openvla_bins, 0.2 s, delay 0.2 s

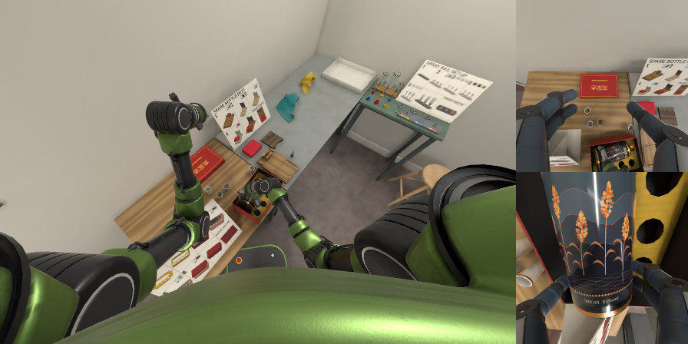R -52 163 945, -20 60 77, 86 49 -16, 81, tips 0 -51 145, 12 47 147, -12 47 147. L -250 -165 640, -40 4 91, 71 -62 34, 70, tips 0 44 145, 12 -43 146, -12 -42 147. Base. Camera 1783, 0 -47 -88

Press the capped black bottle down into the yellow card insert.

128 128 129 128 131 126 134 128 130 127 128 127 128 128 127 127 128 128 128 128 128 128 142 128 128 128 128 128 128 128 128 128 128 128 128
